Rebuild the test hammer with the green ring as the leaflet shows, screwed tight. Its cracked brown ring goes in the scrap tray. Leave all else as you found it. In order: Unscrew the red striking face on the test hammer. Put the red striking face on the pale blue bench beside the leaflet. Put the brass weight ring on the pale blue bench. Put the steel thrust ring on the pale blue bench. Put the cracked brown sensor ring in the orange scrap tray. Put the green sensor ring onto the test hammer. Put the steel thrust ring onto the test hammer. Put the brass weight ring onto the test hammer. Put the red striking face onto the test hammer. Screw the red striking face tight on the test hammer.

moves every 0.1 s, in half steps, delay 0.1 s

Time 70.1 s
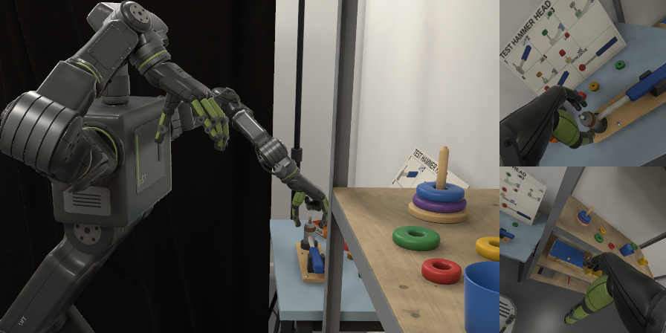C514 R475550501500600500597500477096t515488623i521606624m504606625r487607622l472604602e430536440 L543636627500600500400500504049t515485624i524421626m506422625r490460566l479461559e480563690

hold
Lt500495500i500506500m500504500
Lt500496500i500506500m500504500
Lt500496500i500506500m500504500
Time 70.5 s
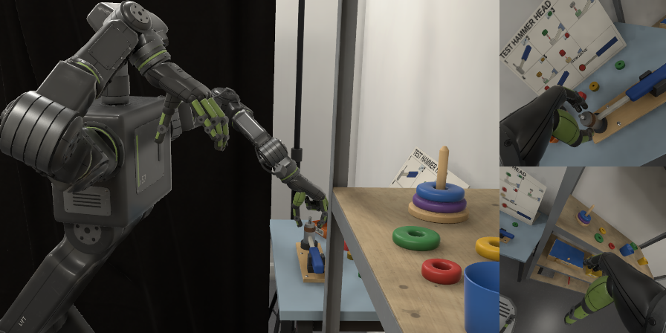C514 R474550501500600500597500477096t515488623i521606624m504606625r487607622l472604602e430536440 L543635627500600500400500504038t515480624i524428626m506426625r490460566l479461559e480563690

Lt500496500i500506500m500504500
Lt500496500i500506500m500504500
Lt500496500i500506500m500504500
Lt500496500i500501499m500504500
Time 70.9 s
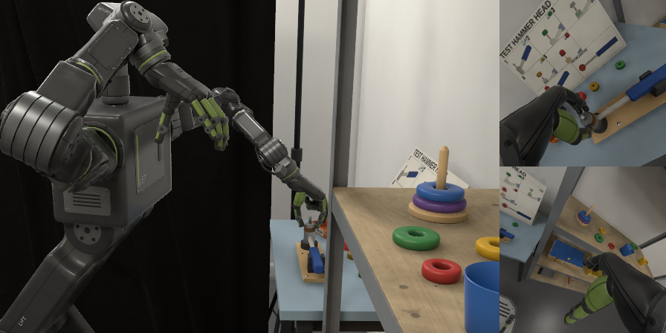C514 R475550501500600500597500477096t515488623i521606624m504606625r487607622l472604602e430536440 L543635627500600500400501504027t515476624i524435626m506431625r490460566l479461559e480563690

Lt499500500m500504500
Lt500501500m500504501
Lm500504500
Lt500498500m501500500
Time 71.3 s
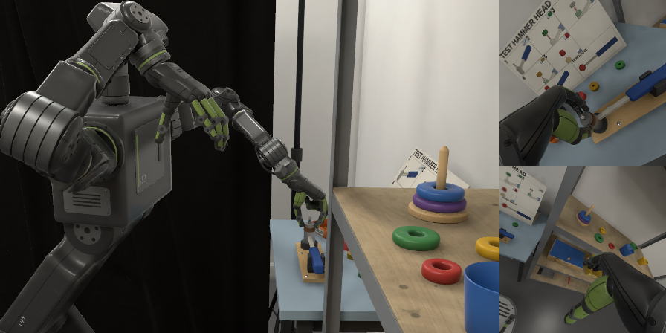C514 R474550500500600500597500477096t515488623i521606624m504606625r487607622l472604602e430536440 L543635627501600500400501504025t515476625i524435625m506436626r490460566l479461559e480563690

Lt500493499i499502500m500502499r500500499
Lt500492499r500500497l501500497
Lm500503499
L500492500i500503499m500504498r500500497
L500478500t501493498i500504499r500500497l500500498
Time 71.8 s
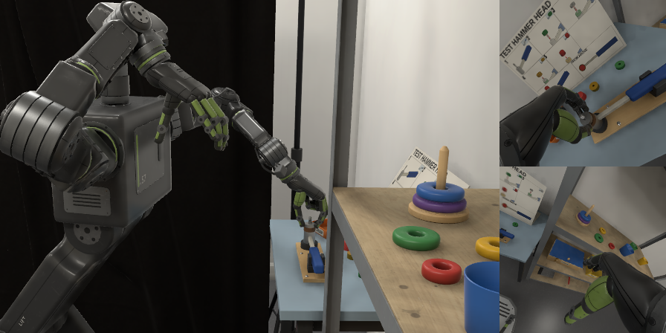C514 R474550501500600500597500477096t515488623i521606624m504606625r487607622l472604602e430536440 L543635627500600500400500504023t515473625i524435625m506436625r490460563l479461557e479563690

L499468498t501492498m500504498l500500498
L497464499t501491498i499505499m500504499r500500497l500499498
L502460499r500499497l501499498
L508456502501500502500l501499498
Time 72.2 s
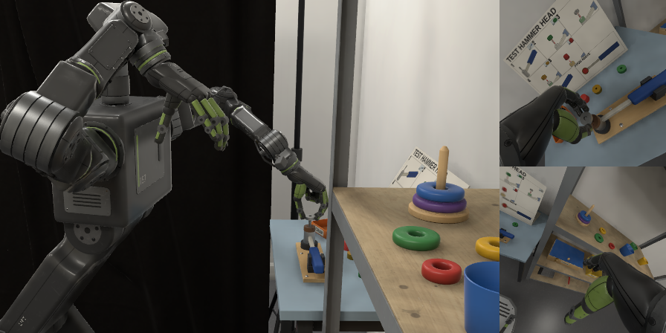C514 R475550501500600500597500477096t515488623i521606624m504606625r487607622l472604602e430536440 L543629627501600500400501504022t515473624i524436625m506437625r490460560l479460554e478562691

L531464503m500505499r500499498l500499498
L563478509e531484482
L586492510t501490498r500499498l500499499e544480473
L594504512l500499499e546484472
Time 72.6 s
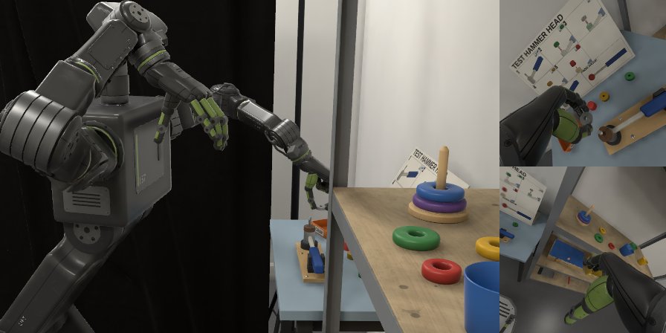C514 R474550501500600500597500477096t515488623i521606624m504606625r487607622l472604602e430535440 L553623628500600500400500504022t515473624i524436625m507437626r490459557l478459552e481560690

L585526513t501488497i499506498m499505497r500499499e547496469
L569552510r499498499e544506469
L545570506e538514470
L519574504
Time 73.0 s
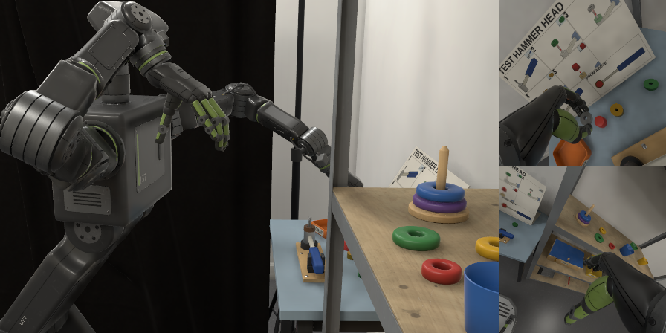C514 R475551500500600500597500477096t515488623i521606624m504606625r487607622l472604602e430535440 L571631631499600500400499504021t515473624i524436625m506437625r490457556l478458551e491558682

L504562502
L498548501
L497530499
hold
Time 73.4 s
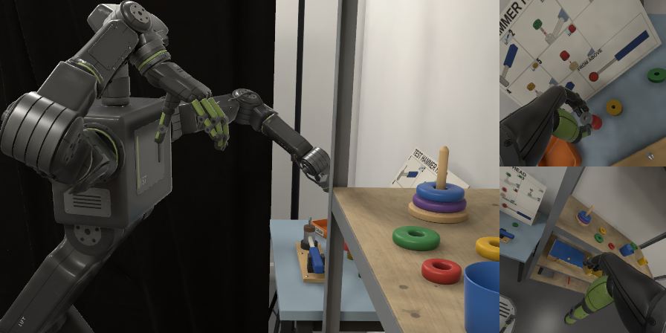C514 R475550501500600500597500477096t515488623i521606624m504606625r487607622l472604602e431536440 L572644631499600500400499504021t515473624i524436625m506437625r490457556l478458551e496562679

hold
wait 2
L497498499
Lt500489497m500504499
hold
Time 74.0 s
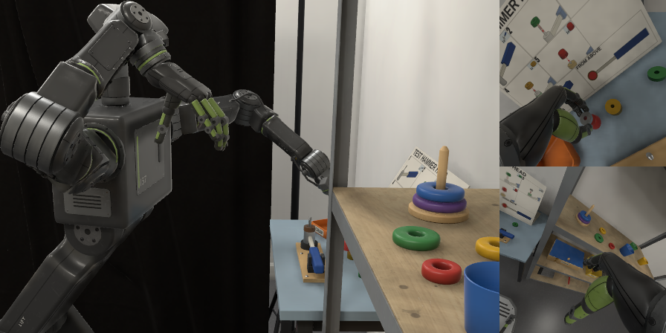C514 R475550501500600500597500477096t515488623i521606624m504606625r487607622l472604602e431536440 L572645631500600500400500504021t515473624i524436625m506437625r490457556l478458551e496563679

hold
L498498501
L498500501
L498504501
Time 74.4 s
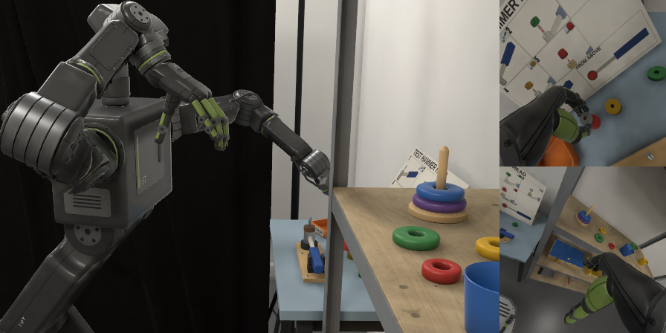C514 R475550500500600500597500477096t515488623i521606624m504606625r487607622l472604602e431536440 L572645631500600500400500504021t514472624i524436625m506437625r490457556l478458551e496563679

L497506499
L497508499
L497506499
L497506499
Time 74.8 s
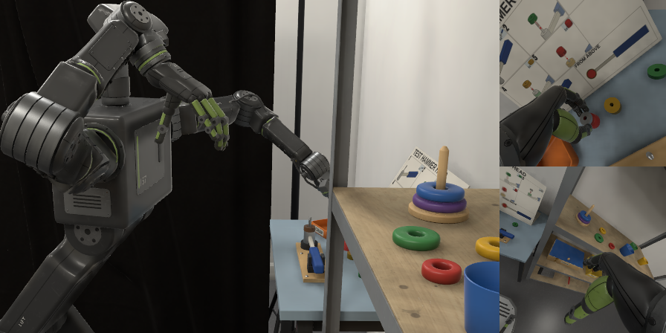C514 R475550500500600500597500477096t515488623i521606624m504606625r487607622l472604602e431536440 L572647631500600500400500504021t514472624i524436625m506437625r490457556l478458551e496564678

L499506498
L500508500
L497496499
hold
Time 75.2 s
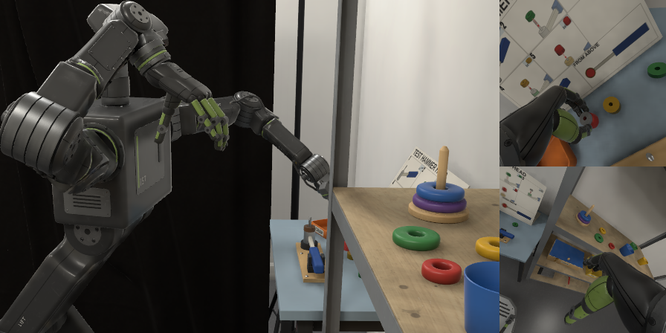C514 R474550500500600500597500477096t515488623i521606624m504606625r487607622l472604602e431536440 L572648631500600500400500504021t514473624i524437625m506437625r490457556l478458551e497564678

L498498501
hold
hold
hold
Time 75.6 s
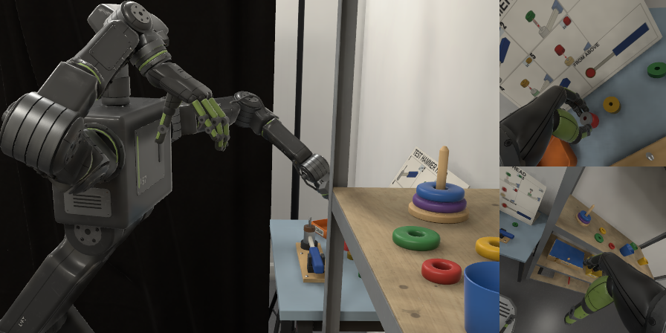C514 R475550500500600500597500477096t515488623i521606624m504606625r487607622l472604602e431536440 L572648631500600500400500504021t514473624i524437625m506437625r490457556l478458551e497564678

Lt501493498i500503499m500502499
L500498500500498500500t500499500i500501500m500501500
L499496498500496500500t500502500i500498500m500498500
L497494499t500504500i500496500m500496500
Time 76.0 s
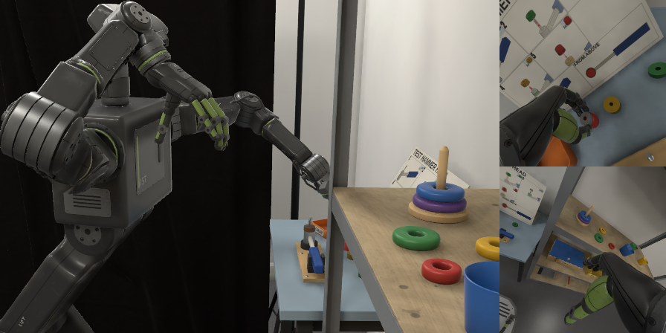C514 R475550500500600500597500477096t515488623i521606624m504606625r487607622l472604602e431536440 L572648631500600500400500503023t514474624i524436625m506437625r490457556l478458551e497564678

L497480499t500509500i500490500m500489500r500501502l500501501
L497460499t501510500i500489500m500487500r500502504l500502503
L497436499t501506500r501503505l501502506
L494416502i500496500r500501506l500501504
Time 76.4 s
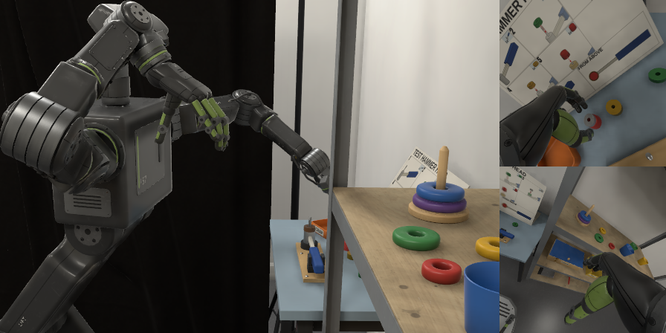C514 R475550501500600500597500477096t515488623i521606624m504606625r487607622l472604602e431536440 L572642631500600500400500502043t514483624i524425625m506424625r490459559l478460553e496563679

L476410497l500500502
L452418493500502500500r500499503l500500502
L426444489r500500502
L405474486500502500500r500500502
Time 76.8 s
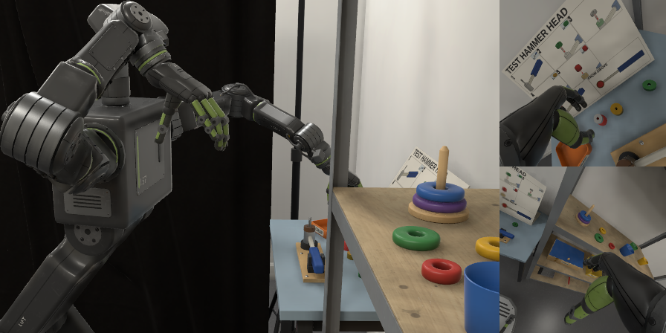C514 R475550500500600500597500477096t515488623i521606624m504606625r487607622l472604602e431536440 L565624630501600500400501503047t515484624i524423625m506422625r490459564l478460557e489559684

L400500487500504500500l501500501
L406516488
L438544490
L474566493l500501501e505506497
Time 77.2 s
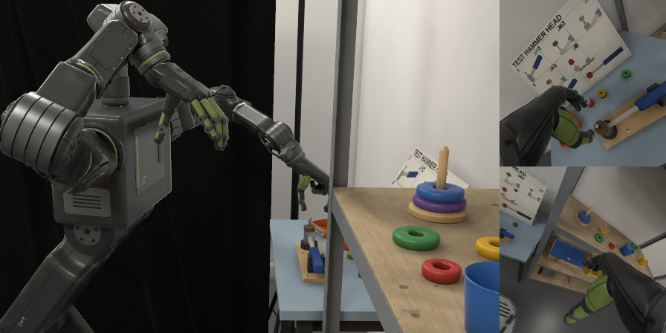C514 R474550501500600500597500477096t515488623i521606624m504606625r487607622l472604602e431536440 L545625628501600500400501504047t515484624i524423625m506422625r490459566l479460559e478562691

L493564497e516502492
L500544500
L498522501
L497504499
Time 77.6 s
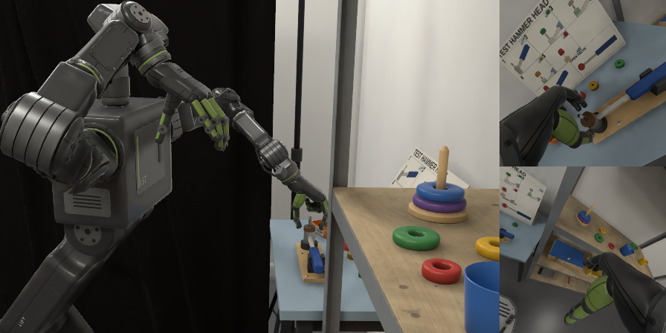C514 R475550500500600500597500477096t515488623i521606624m504606625r487607622l472604602e431536440 L543637627500600500400500505047t515484624i524423625m506422625r490459566l478461560e480563690

hold
hold
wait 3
Lt500495500i500504500m501505500
hold
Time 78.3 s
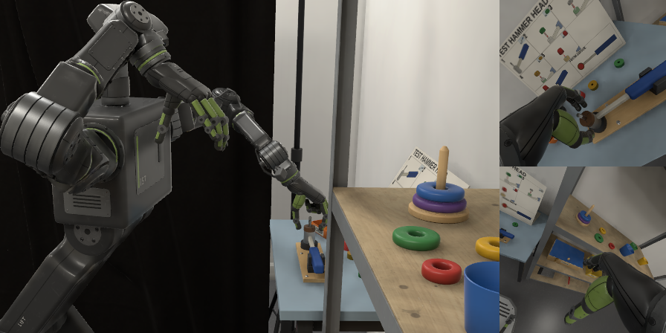C514 R475550501500600500597500477096t515488623i521606624m504606625r487607622l472604602e431536440 L543638627500600500400500505046t515484624i524423625m506422625r490459566l478461560e480563690

Lt500495500i500504500m500505500
Lt500496500i500504500m500505500
Lt500496500i500504500m500505500
Lt500496500i500504500m500505500
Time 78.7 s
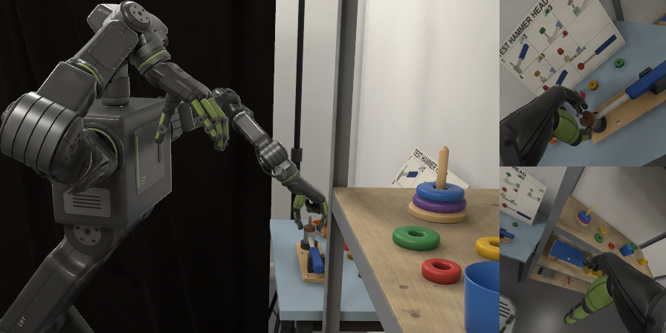C514 R474550501500600500597500477096t515488623i521606624m504606625r487607622l472604602e431536440 L543638627500600500400500505034t515478624i524429625m506429625r490459566l478461560e480563690

Lt500496500i500504500m500505500
Lt500496500i500504500m500505500
Lt500501500i500504500m500502500
Lt500497499i499500500m500501499
Lt501492498i499501499m500503498r500500498l501499498
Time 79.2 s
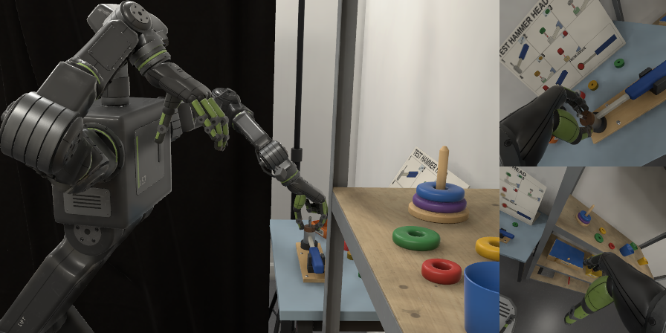C514 R474550501500600500597500477096t515488623i521606624m504606625r487607622l472604602e431536440 L543638627500600500400500505027t515476625i524433625m506434626r490459566l478461560e480563690

Lt501487497i499503499m500504498r500500497
L500490500m500505498l501500497
L500476500i500505499r500500497l501500498
L499464498r500500497l500500498
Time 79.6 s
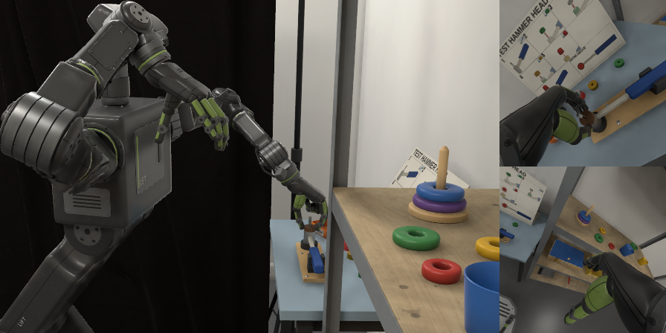C514 R475550501500600500597500477096t515488623i521606624m504606625r487607622l472604602e431536440 L543637627500600500400500505025t515474624i523433625m507434625r490459563l479460557e480563690

L497462499r500500497l500500498
L498462501r500500497l500500498
L500460500
L509462513500490500500r500499497l500499498
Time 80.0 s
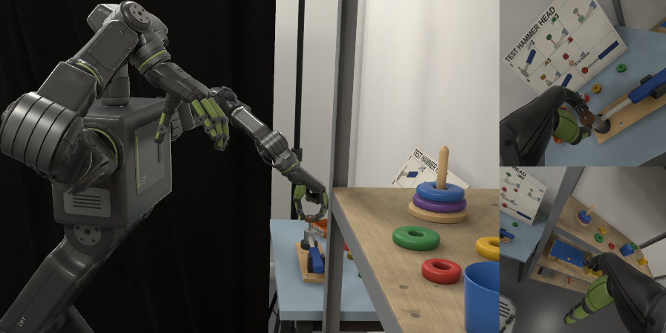C514 R474550501500600500597500477096t515488623i521606624m504606625r487607622l472604602e431536440 L543629627500600500400500504025t515474624i524433625m507434625r490460560l479460554e477562691

L524464537500472500500
L538476561501456502500
L549488578500444500500r500499499l500499498
L553498585500438500500
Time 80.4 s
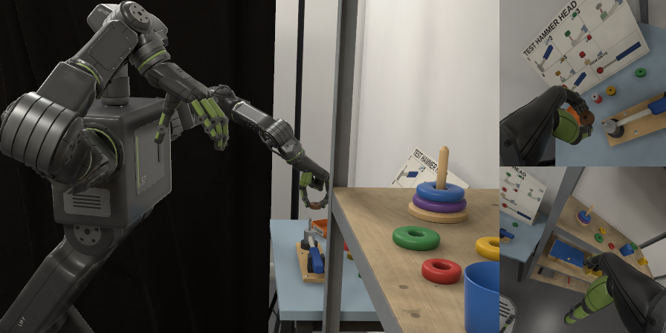C514 R474550500500600500597500477096t515488623i521606624m504606625r487607622l472604602e431536440 L548623635500600500401500485025t515474624i524433625m507434625r490459557l478459552e477561692

L557502587500436500500e529486483
L552518578500440500500r499499499
L546540570502446499500
L531564551502460499500
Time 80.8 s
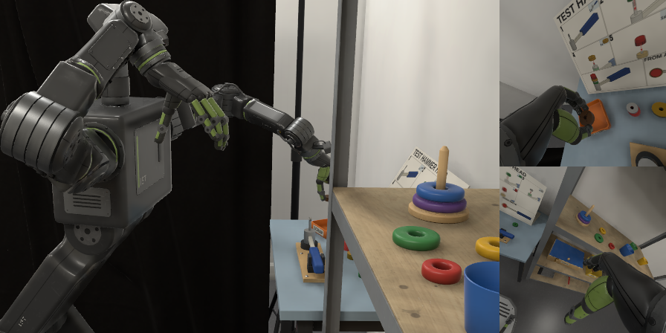C514 R475550501500600500597500477096t515488623i521606624m504606625r487607622l472604602e431536440 L560624653500600499419499442025t515474624i524433625m507434625r490458556l478459551e482559689

L517576525502480499500
L504570509
L498552501502498499500
L497530499
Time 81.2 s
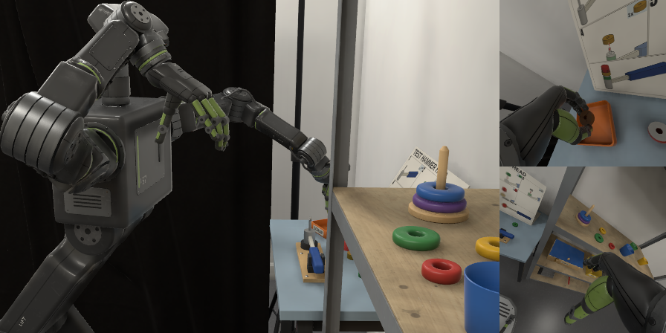C514 R475550501500600500597500477096t515488623i521606624m504606625r487607622l472604602e431536440 L565640661500600500431500428025t515474624i524433625m507434625r489457556l478459551e489562684

L497512499
hold
hold
hold
hold
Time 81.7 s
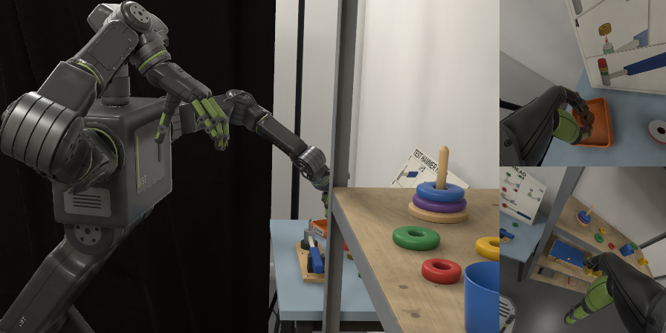C514 R475550501500600500597500477096t515488623i521606624m504606625r487607622l472604602e431536440 L565644661500600500432500427025t515474624i524433625m507434625r489457556l478459551e491564683

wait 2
L497496499500494500500
L496496501500486500500
L494498502500476500500
L494498502500470500500
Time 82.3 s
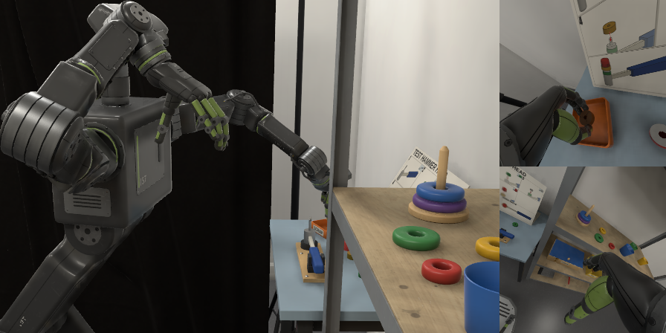C514 R475550501500600500597500477096t515488623i521606624m504606625r487607622l472604602e431536440 L565644661500600500437500422025t515474624i524433625m507434625r489457556l478459551e491564683

L493496500500468500500
L493496500500470500500
L494496502500474500500e513496487
L494496502500482500500
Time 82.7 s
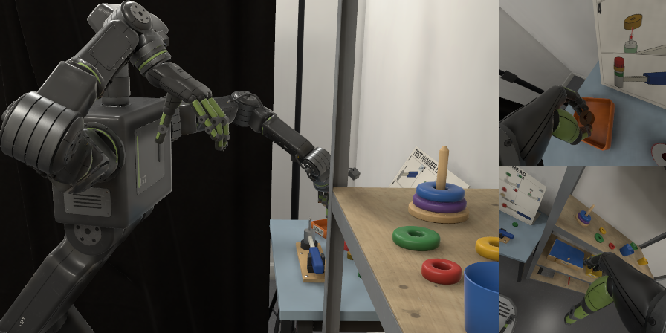C514 R475550501500600500597500477096t515488623i521606624m504606625r487607622l472604602e431536440 L564644662500600500457500410025t515474624i524433625m507434625r489457556l478459551e495564680

L496496501500490500500
hold
hold
hold
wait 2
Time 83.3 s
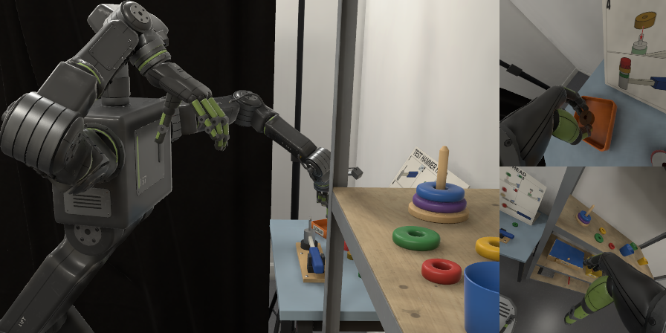C514 R475550501500600500597500477096t515488623i521606624m504606625r487607622l472604602e431536440 L563644662500600500463500407025t515474624i524433625m507434625r489457556l478459551e496564678

hold
L498498501
L501500502
L501504502
L499506498
L497508499
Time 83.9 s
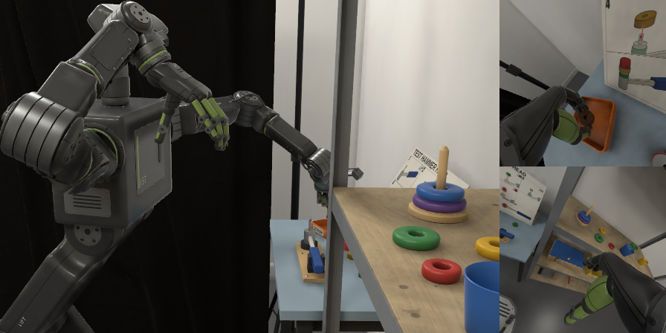C514 R475550501500600500597500477096t515488623i521606624m504606625r487607622l472604602e431536440 L564645662500600500463500407025t515474624i524433625m507434625r489457556l478459551e497564678

L497508499
L497508499
L498508501
L498508501
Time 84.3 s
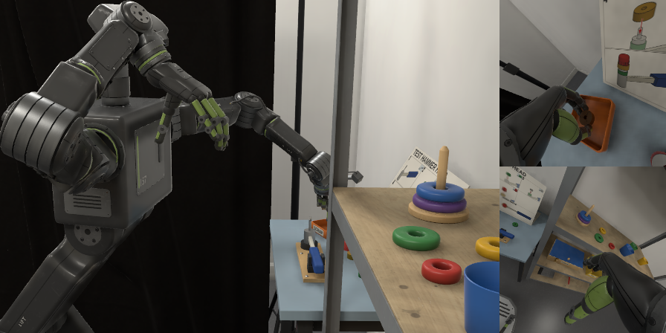C514 R475550501500600500597500477096t515488623i521606624m504606625r487607622l472604602e431536440 L564647662500600500463500407025t515474624i524433625m507434625r489457556l478459551e497565678

L497506499
L497506499
L499508498
L499508498
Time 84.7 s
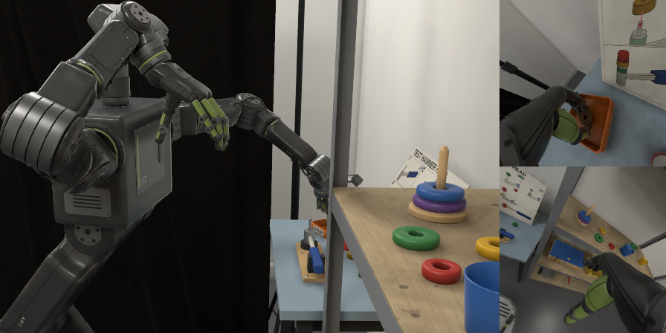C514 R475550501500600500597500477096t515488623i521606624m504606625r487607622l472604602e431536440 L564649662500600500463500407025t515474624i524433625m507434625r489457556l478459551e498566677

L498508501
L498506501
L497506499
L499508498
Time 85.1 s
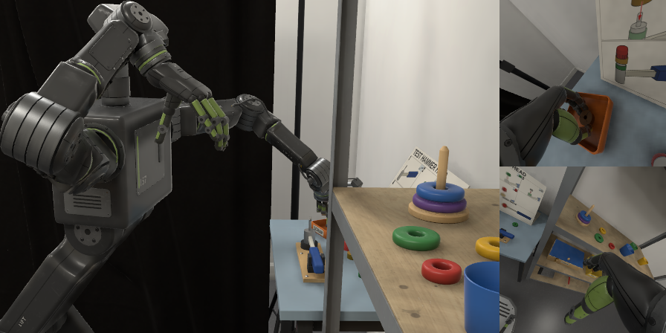C514 R475550501500600500597500477096t515488623i521606624m504606625r487607622l472604602e431536440 L564652662500600500463500407025t515474624i524433625m507434625r489457556l478459551e498566677

L499508498
L497496499
hold
hold
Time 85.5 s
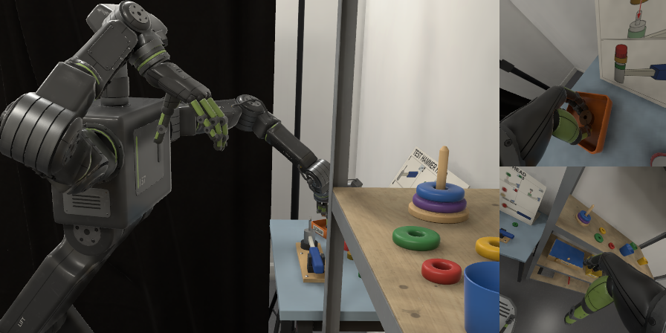C514 R474550500500600500597500477096t515488623i521606624m504606625r487607622l472604602e431536440 L564652662500600500463500407025t515473624i524433625m507434625r489457556l478459551e498567677

hold
hold
L497498499
Lt500495499i499503499m500503499
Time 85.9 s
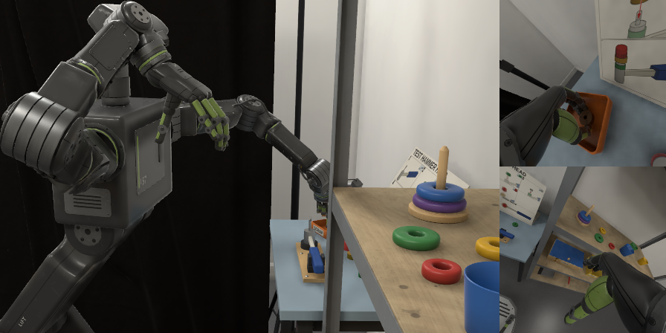C514 R475550501500600500597500477096t515488623i521606624m504606625r487607622l472604602e431536440 L564652662500600500463500407025t515473624i524433625m507434625r489457556l478459551e498567677

L497498499500496500500t500499500i500501500m500501500
Lt500502500i500498500m500498500
Lt500504500i500496500m500496500
L498490501t500506500i500494500m500492500r500501502l500501501
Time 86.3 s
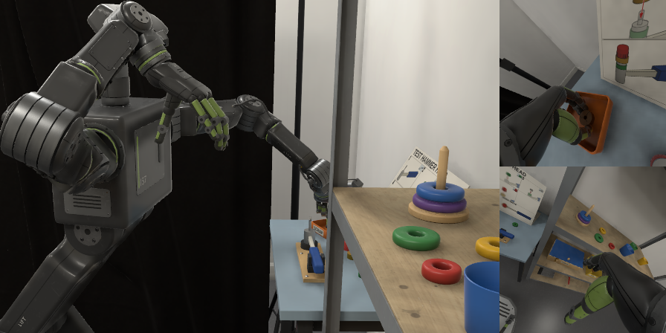C514 R475550501500600500597500477096t515488623i521606624m504606625r487607622l472604602e431536440 L564652662500600500464500407027t515475624i524432625m507433625r489457556l478459551e499567676

L498472501t500507500r500500504l500501503
L497448499t500503500r500501503l501502506
L499426498r500502506
L499412496r500501505l501500502
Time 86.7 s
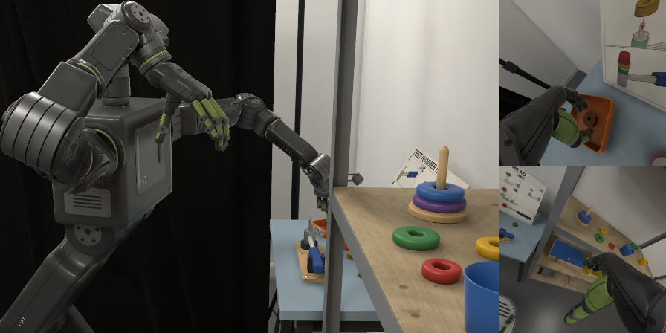C514 R475550501500600500597500477096t515488623i521606624m504606625r487607622l472604602e431536440 L564646662500600500464500407040t515481624i524426625m507426625r490458559l478460554e497565678

L500402486500506500500r500501505l500500502
L502412467500516500500r500500502
L507436435500530500500r500500502l500500502
L511464411500542500500l501500502e520480480
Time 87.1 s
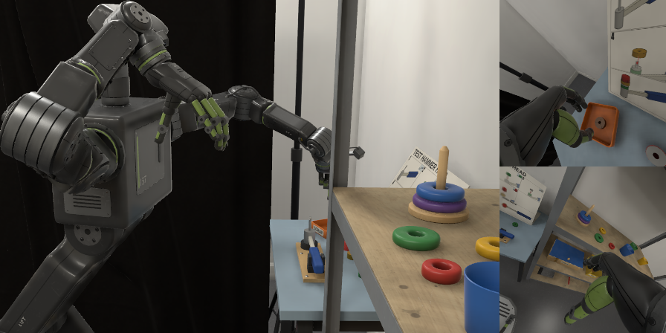C514 R475550501500600500597500477096t515488623i521606624m504606625r487607622l472604602e431536440 L564627659500600500459500409040t515481624i524426625m507425625r490460565l478461558e494559680

L513482400502546499500
L514494397500548500500
L514500397500548500500
L514498397500550500500
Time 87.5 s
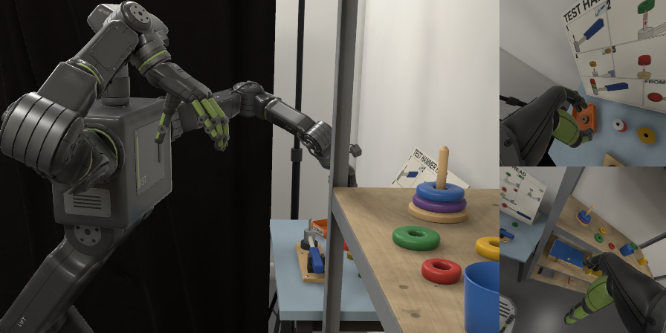C514 R475550500500600500597500477096t515488623i521606624m504606625r487607622l472604602e431536440 L568622638500600500431500428040t515481624i524426625m507425625r490460566l479461559e499556675

L514496397500550500500
L512498399500548500500
L514498397499548498500e531494456
L515500399499548498500e530494454
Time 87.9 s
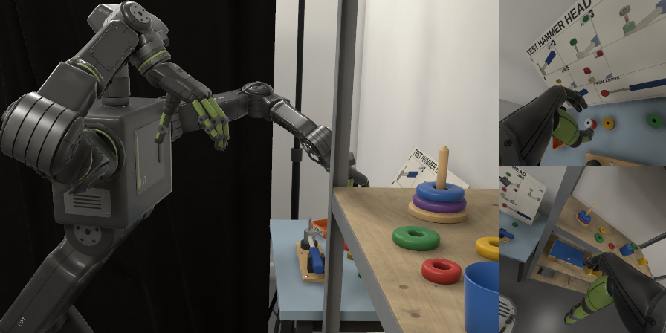C514 R475550500500600500597500477096t515488623i521606624m504606625r487607622l472604602e431536440 L571623615500600501409500458040t515481624i524426625m507425625r490460566l479461559e506556667

L513506400499548498500e528500452
L513524407497544499500
L510552428498534501500
L507574452500524500500
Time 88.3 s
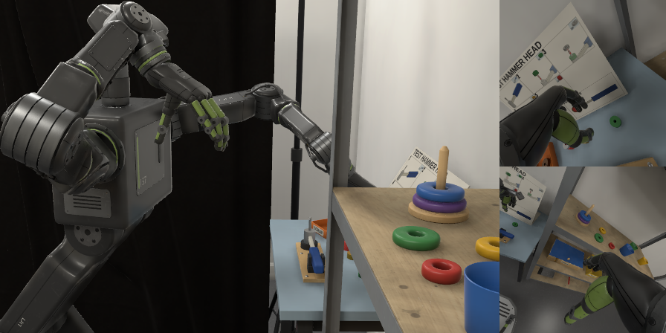C514 R475550500500600500597500477096t515488623i521606624m504606625r487607622l472604602e431536440 L575625593500600500400500493040t515481624i524426625m507425625r490460566l479461559e513556656

L502582477499512498500
L499574496
L498556504
L498534504
